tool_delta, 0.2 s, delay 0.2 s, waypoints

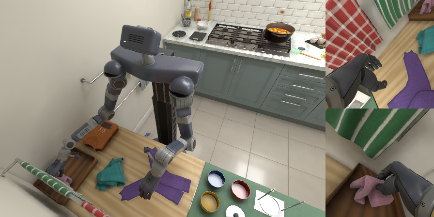R -709 1018 340, -18 91 -38, -40 -42 -81, 4, tips 11 34 124, 24 51 126, 4 55 127, -13 49 123, -28 49 110. L -123 895 256, 0 100 0, 71 1 71, 47, tips 15 -16 124, 21 -78 125, 4 -78 125, -13 -78 122, -28 -80 109. Base. Camera 1899, -4 75 66, 100 6 0

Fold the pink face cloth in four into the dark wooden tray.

R500474507500500499496t507525491i496489495m501489495r501498499l500500500 L499499500500500500501t500500500i500500500m500500500r500500500 B500500500
